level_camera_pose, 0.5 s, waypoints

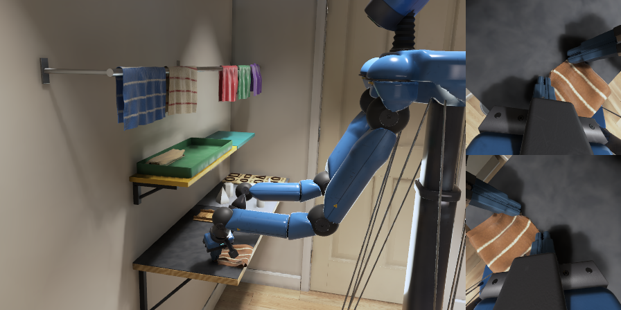R -31 688 1485, -39 84 -37, -64 5 77, 4. L -55 688 1395, -15 84 52, 91 -10 41, 2. Base. Camera 1468, 0 22 98, 100 -2 0
R492672621461584463436505577004 L486672599485584552591490541002 B500500500

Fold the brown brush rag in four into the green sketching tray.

R493672621462585463436505577006 L487671599486584552591490541005
